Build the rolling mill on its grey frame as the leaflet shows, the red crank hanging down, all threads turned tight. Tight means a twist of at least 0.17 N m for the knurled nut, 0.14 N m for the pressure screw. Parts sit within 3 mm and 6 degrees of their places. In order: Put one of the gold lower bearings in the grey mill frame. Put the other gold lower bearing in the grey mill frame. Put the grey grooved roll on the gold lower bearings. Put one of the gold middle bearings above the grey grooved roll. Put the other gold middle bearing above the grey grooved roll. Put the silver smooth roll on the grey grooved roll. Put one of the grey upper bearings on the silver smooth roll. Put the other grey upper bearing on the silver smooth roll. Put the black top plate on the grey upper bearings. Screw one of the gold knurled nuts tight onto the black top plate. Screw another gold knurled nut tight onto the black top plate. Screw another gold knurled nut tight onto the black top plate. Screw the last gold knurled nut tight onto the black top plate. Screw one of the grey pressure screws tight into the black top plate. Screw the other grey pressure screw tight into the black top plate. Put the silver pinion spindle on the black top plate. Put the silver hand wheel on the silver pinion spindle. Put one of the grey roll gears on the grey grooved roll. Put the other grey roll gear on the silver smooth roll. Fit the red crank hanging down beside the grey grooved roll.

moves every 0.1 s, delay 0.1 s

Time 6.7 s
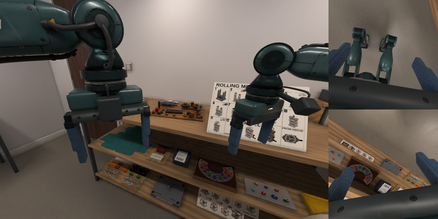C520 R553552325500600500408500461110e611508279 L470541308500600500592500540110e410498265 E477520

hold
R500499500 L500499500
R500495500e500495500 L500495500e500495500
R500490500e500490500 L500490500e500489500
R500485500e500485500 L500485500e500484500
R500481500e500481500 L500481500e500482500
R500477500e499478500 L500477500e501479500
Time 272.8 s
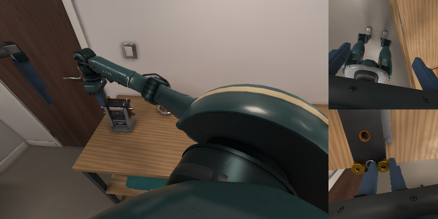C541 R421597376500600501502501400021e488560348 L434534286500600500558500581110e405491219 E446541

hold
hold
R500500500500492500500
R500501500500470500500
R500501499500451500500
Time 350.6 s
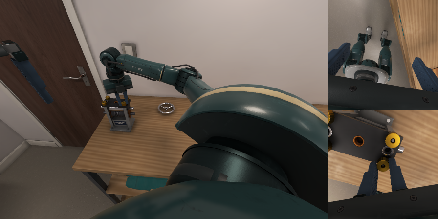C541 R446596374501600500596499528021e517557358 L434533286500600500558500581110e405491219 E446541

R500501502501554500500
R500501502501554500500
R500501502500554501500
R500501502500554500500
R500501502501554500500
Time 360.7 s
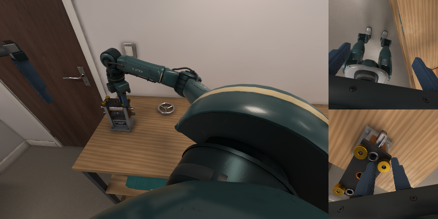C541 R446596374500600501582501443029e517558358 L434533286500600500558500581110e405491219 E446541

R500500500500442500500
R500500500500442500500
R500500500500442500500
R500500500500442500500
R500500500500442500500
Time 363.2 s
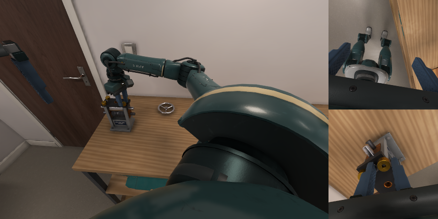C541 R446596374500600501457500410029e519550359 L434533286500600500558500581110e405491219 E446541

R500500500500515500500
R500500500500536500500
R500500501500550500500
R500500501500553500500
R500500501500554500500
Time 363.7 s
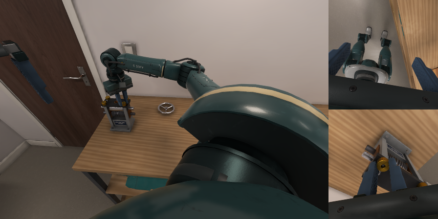C541 R446596374500600501416500446021e519551359 L434533286500600500558500581110e405491219 E446541

R500500501500554500500
R500500501500554500500
R500500501500554500500
R500500501500555501500
R500500501500554501500
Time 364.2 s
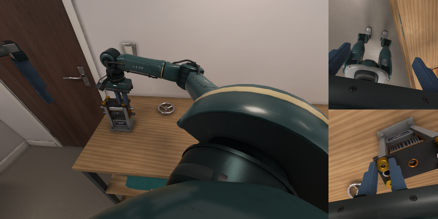C541 R446596374500600501410500543021e519553359 L434533286500600500558500581110e405491219 E446541

R500500501500554501500
R499500501500554501500
R499500501500554500500
R499500501500554500500
R499500502500554501500
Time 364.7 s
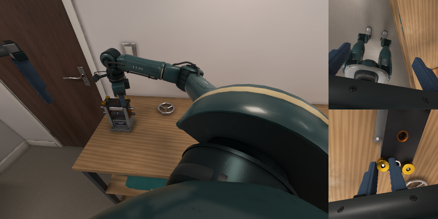C541 R446596374501600501489499599021e518554359 L434533286500600500558500581110e405491219 E446541

R499500502500554501500
R499501502500554501500
R499501502500555501500
R499501502500555501500
R500501502500554500500
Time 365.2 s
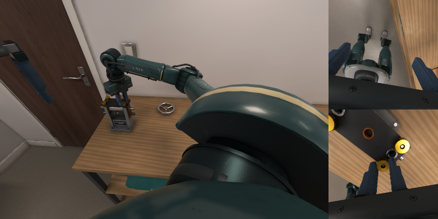C541 R446596374500600500579500562021e518556358 L434533286500600500558500581110e405491219 E446541

R500501502500554500500
R500501502501554500500
R500501502501554500500
R500501502500554500500
R500501502500555501500
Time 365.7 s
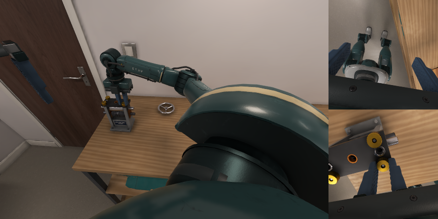C541 R446596374500600501594500466021e517559358 L434533286500600500558500581110e405491219 E446541

R500501502500555500500
R500501502500554500500
R501501502500553500500
R501501502500540500500
R501501502500519500500
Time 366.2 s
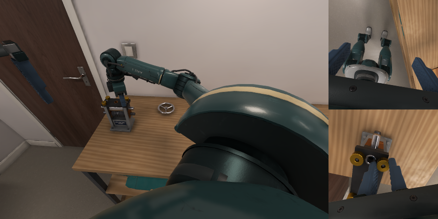C541 R446596374500600501523501403021e517561357 L434533286500600500558500581110e405491219 E446541

hold
hold
R500500500
hold
hold
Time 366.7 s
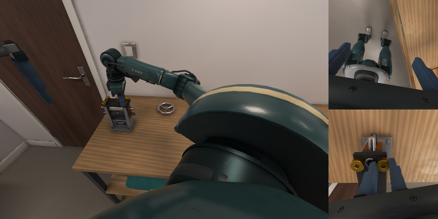C541 R446596374500600501514501401021e516561357 L434533286500600500558500581110e405491219 E446541

hold
R500500501500500500510
R500500501500500500508
R500500500
hold
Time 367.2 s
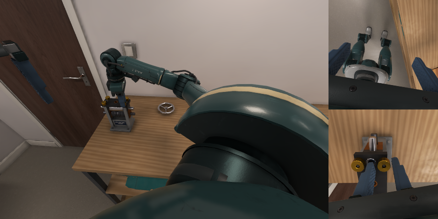C541 R446596374500600501514501401029e516561357 L434533286500600500558500581110e405491219 E446541

R500500500500497500500
R501501501501478500500
R501501501501455500500
R500500500500444499500
R500500500500442499500
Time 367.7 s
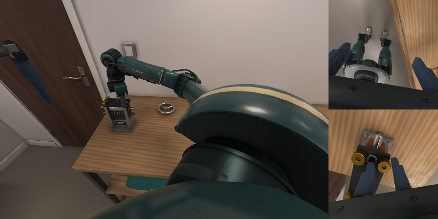C541 R446597374500600501564501423029e517560357 L434533286500600500558500581110e405491219 E446541

R500500500500442500500
R500500500500442500500
R500499500500442500500
R500499500500442500500
R500500500501442500500
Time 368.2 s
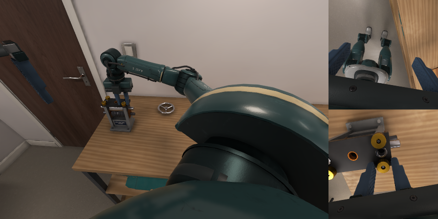C541 R446597374500600501598500522029e518557358 L434533286500600500558500581110e405491219 E446541

R500500500501442500500
R500500500500442499500
R500500500500442499500
R499500500500442500500
R500500500500442500500
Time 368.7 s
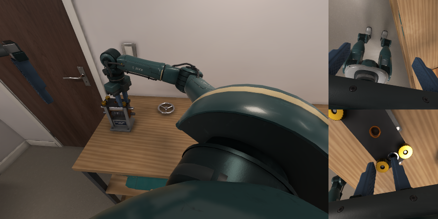C541 R446597374500600501526499597029e518555359 L434533286500600500558500581110e405491219 E446541

R500500500500442500500
R500500500500442500500
R500500501500442500500
R500500500500442500500
R500500500500442500500
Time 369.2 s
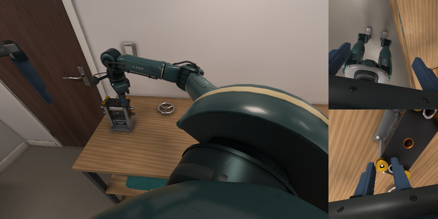C541 R446597374500600501426499568029e519553359 L434533286500600500558500581110e405491219 E446541

R500500500501441499500
R500500500501442499500
R500500500500442500500
R500500500500442500500
R500500500500442499500
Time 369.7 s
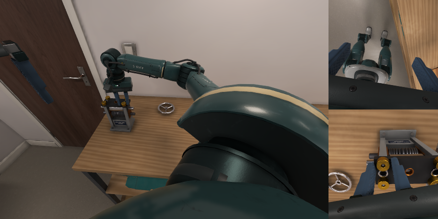C541 R446597374500600501406500465029e519552359 L434533286500600500558500581110e405491219 E446541

R500500500500442499500
R500500500500444500500
R500500500500464500500
R500500500500486500500
hold
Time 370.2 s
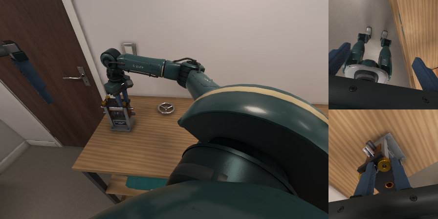C541 R446597374500600501457501410029e519551359 L434533286500600500558500581110e405491219 E446541

hold
R500500500500522500481
R500500500500543500500
R500500500500550500500
R501500501500551500500
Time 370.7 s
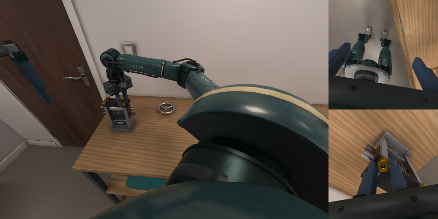C541 R446597374500600501419501442021e519551359 L434533286500600500558500581110e405491219 E446541

R500500501500551500500
R500500501500551500500
R500500501500551500500
R500500501500551500500
R500500501500551500500
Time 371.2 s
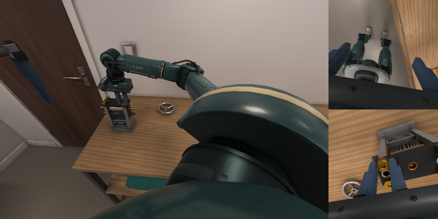C541 R446597374501600501406500533021e519553359 L434533286500600500558500581110e405491219 E446541

R500500501500550501500
R500500501500550501500
R500500501500551500500
R500500501501551500500
R500500501500551500500
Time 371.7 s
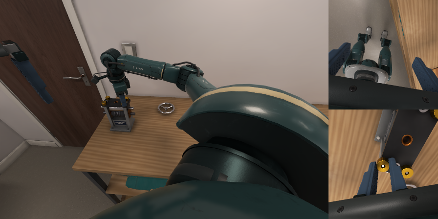C541 R446597374500600500472500596021e518554359 L434533286500600500558500581110e405491219 E446541

R499499502500551500500
R499499502500551500500
R499499502501551501500
R500499502501549501500
R500499502501540500500
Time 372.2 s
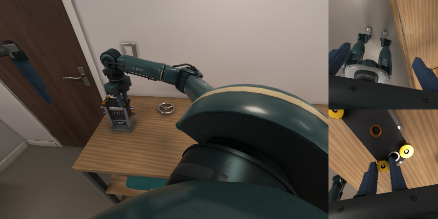C541 R446597374500600500561500579021e518556358 L434533286500600500558500581110e405491219 E446541

R500499502500531500500
R500499502500526500500
R500499502501525500500
R500499502501525500500
R500499502501525500500
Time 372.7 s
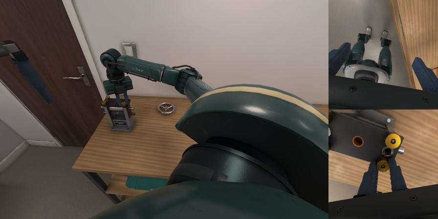C541 R446597374500600500592500538021e518557358 L434533286500600500558500581110e405491219 E446541

R500499502501525500500
R500499502501525500500
R500499502500525500500
R500499501500524500500
R500499501501519500500
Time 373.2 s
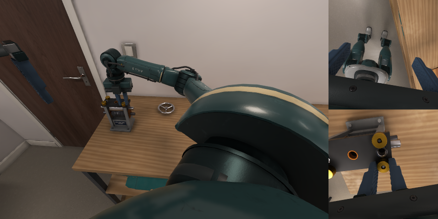C541 R446597374500600500600500494021e517558358 L434533286500600500558500581110e405491219 E446541

R500500500500493500500
hold
R500500499
hold
hold
R500500499500510500500
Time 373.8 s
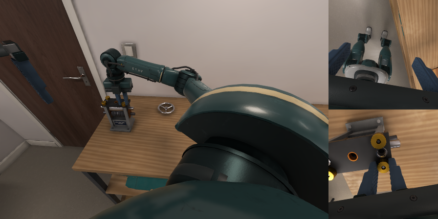C541 R446597374500600500600500499021e517558358 L434534286500600500558500581110e405491219 E446541

R500500499500520500500
R500500499500525500500
R500500500500526500500
R500500501500526500500
R500500500500524500500
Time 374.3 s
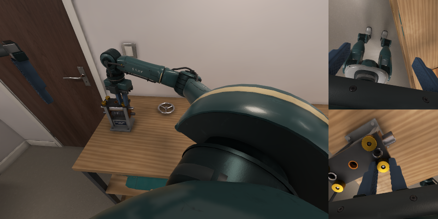C541 R446597374500600501591500458021e517559357 L434533286500600500558500581110e405491219 E446541

R500500500500515500500
hold
hold
R500500500500500500510
hold
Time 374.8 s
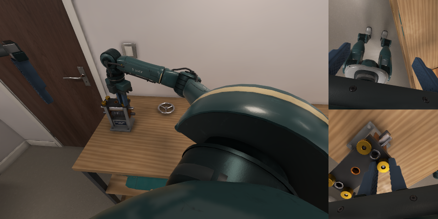C541 R446597374500600501585500447021e517559357 L434533286500600500558500581110e405491219 E446541

hold
hold
hold
R500497500
R499494500
R499491500
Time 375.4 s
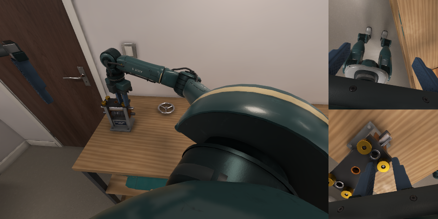C541 R446596374500600501585500447031e517559357 L434533286500600500558500581110e405491219 E446541

R500491500e500492502
R500492500e502491502
R500493500e501491502
R500495500e501495501
hold
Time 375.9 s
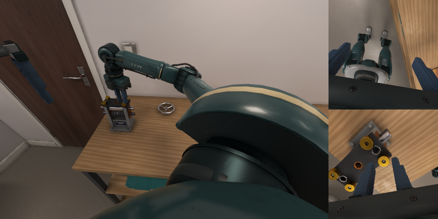C541 R446592374500600501585500447031e517555358 L434534286500600500558500581110e405491219 E446541

hold
hold
R507499500500499500500
R516498501500497500500
R531499502500494500500
R544501503499491500503
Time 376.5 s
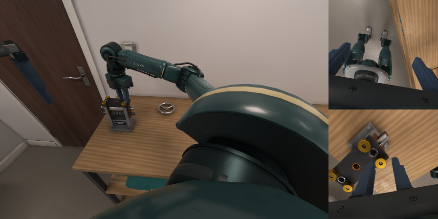C541 R451591374500600501586500449031e524555359 L434534286500600500558500581110e405491219 E446541

R556505504499489500500
R563508505500488500500
R565510505500488500500
R565511505500488500500
R565512505500488500500
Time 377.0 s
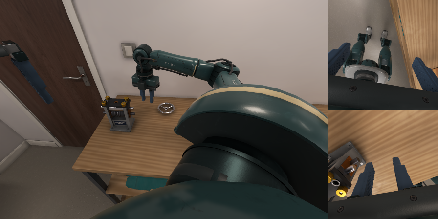C541 R483595377500600500595500469034e557546353 L434534286500600500558500581110e405491219 E446541

R565512505500487500503
R566512505500487500500
R566513505500488499500
R565512505500488499500e527468469
R565512505500487500500e523476470
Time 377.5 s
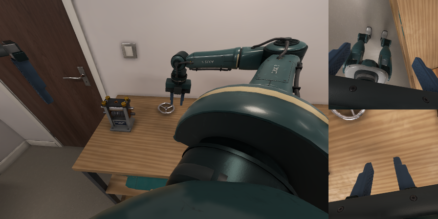C541 R518602379500600500600500492037e579525336 L434534286500600500558500581110e405491219 E446541

R566512505500487500500
R566513505500487500500
R566513505500487499500
R565512505500487499503
R566512505500487500500e511502484
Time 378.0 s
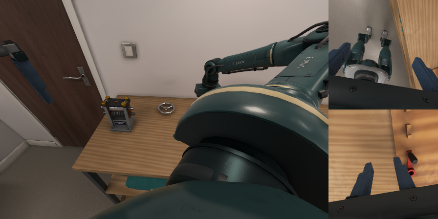C541 R554609382500600500599500516037e587517324 L434534286500600500558500581110e405491219 E446541

R566512505501487500500e510507488
R565513505501487499500e508510492
R565513505500487499500e506513496
R565513504500487500500e505517499
R564512504500487500500e504522502
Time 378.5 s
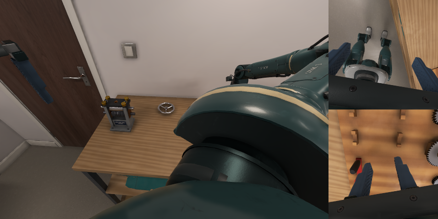C541 R590616384500600500592500538040e591524320 L434533286500600500558500581110e405491219 E446541

R559511504500488499500
R551510504500490499500
R538507503500492499500
R524504502501494499500
R511502501
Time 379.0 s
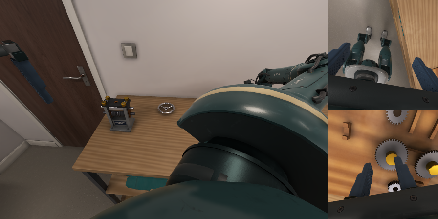C541 R617621386500600499584501555040e591535324 L434533286500600500558500581110e405491219 E446541

hold
R500500501
hold
hold
R500502500
R500505500
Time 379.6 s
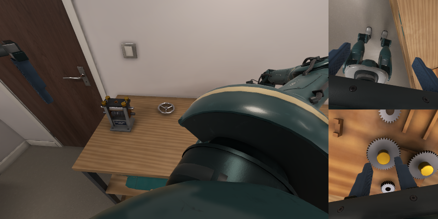C541 R619622386500600500583500556040e591535324 L434533286500600500558500581110e405491219 E446541

R501510501
R501514501
R500515501
R501513500
R500510500
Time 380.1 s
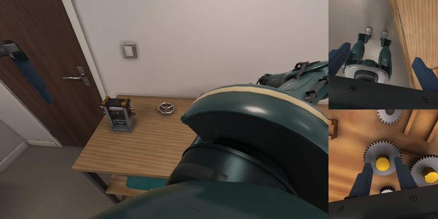C541 R619628387500600500583500556040e589540326 L434533286500600500558500581110e405491219 E446541

R500506500
R500503500
hold
hold
R500500500499500500470
hold
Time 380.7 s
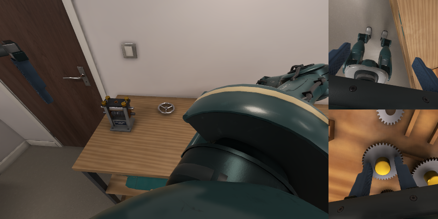C541 R619630387500600500583500556039e589541327 L434533286500600500558500581110e405491219 E446541

R500500500
hold
hold
hold
R500497500
R500493500
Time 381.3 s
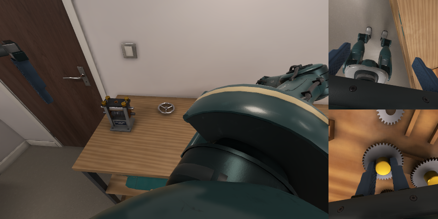C541 R619630387500600499583500556025e588541327 L434533286500600500558500581110e405491219 E446541

R500488500
R500484499
R495480499501498500500
R487478500500496500500
R473479500500492500500
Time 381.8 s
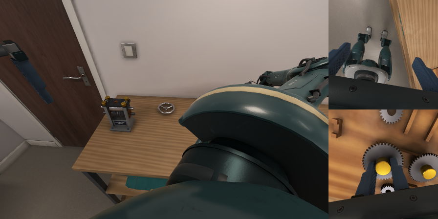C541 R617621386501600499581500558025e590534324 L434533286500600500558500581110e405491219 E446541

R459481499500487501500e506480486
R448482498500483501500
R440483499500481500500
R436484499500480500500
R435484498500480501500e498491500
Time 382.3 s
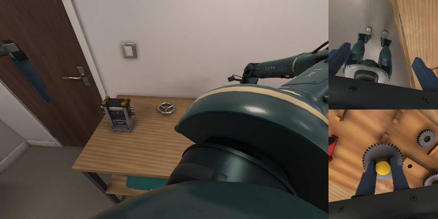C541 R588612386501600500559500581025e591523319 L434533286500600500558500581110e405491219 E446541

R436484497500480501500e498496502
R436484498500480501500
R436485498500480501500
R436484498500480500500
R436484498500480500500
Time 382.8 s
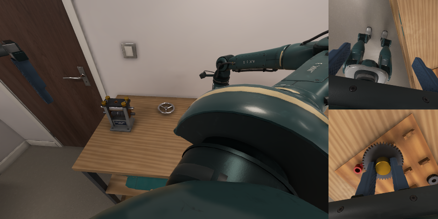C541 R553604385500600500524500597025e588521324 L434533286500600500558500581110e405491219 E446541

R436484498499480501500e487513523
R436484499499480501500e485520526
R436484499500480501500
R436484498500480500500
R436484497500480500500
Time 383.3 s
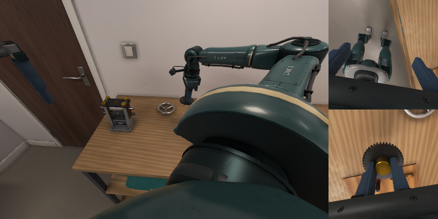C541 R518596384500600500486500599025e578531339 L434534286500600500558500581110e405491219 E446541

R437484498500480501500
R437484499500480501500
R436484498500480500500
R436484498500480500500
R436484498501480501500
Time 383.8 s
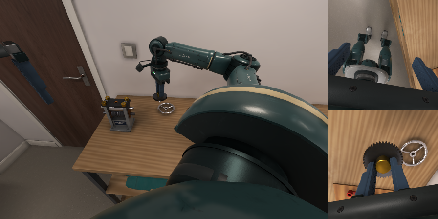C541 R484587383500600499450501587025e552546355 L434534286500600500558500581110e405491219 E446541

R436484498501480501500
R436486497500480500500
R436489497500480500500e437494505
R436492498500480501500e440486500
R436495498501480501500e438488494
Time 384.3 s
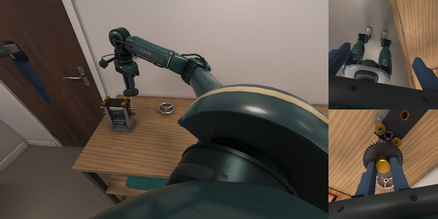C541 R449580382500600499422501562025e517546360 L434534286500600500558500581110e405491219 E446541

R439500498501480501500e441492488
R445504498501482501500e447493484
R459508499500487501500e458494485
R473511500500492501500
R487510501501496500500
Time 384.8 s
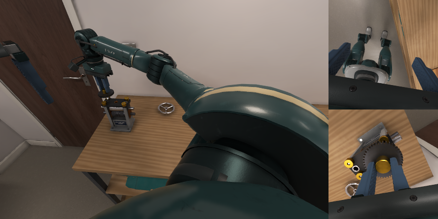C541 R423583381500600499407500538025e491543352 L434534286500600500558500581110e405491219 E446541

R496507501
R500504500
hold
hold
hold
R500499501500501500500
